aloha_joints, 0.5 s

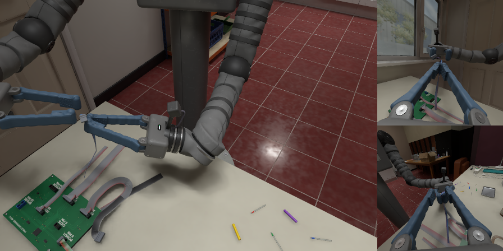R joints 50 26 -25 58 164 -128 142, 579 -142 256, -27 95 -16, 96 28 3, 28. L joints 21 -9 -7 75 123 -82 108, 574 -112 216, 18 -94 30, -97 -22 -11, 0. Camera 913 159 593, -69 -13 -71, -17 98 -1
[0.371, -0.165, -0.119, 1.307, 2.146, -1.425, 1.888, 0.00, 0.868, 0.452, -0.431, 1.015, 2.864, -2.229, 2.486, 0.23]

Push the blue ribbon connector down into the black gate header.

[0.367, -0.164, -0.134, 1.282, 2.207, -1.399, 1.829, 0.00, 0.781, 0.331, -0.157, 0.974, 2.858, -2.378, 2.539, 0.23]
